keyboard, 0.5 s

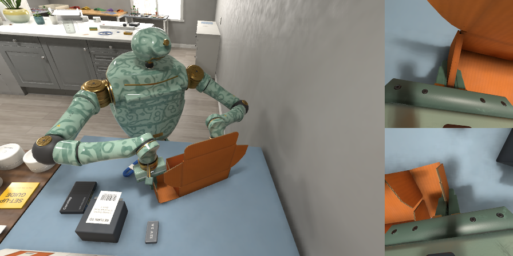R -122 642 423, 5 100 -5, -90 3 -43, 2. L 173 666 547, 21 87 -43, -90 1 -43, 9. Base. Camera 690, 3 63 78, 100 -5 0

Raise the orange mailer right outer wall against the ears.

R> d37 r50 w17 k4 j8 x2 L> x2
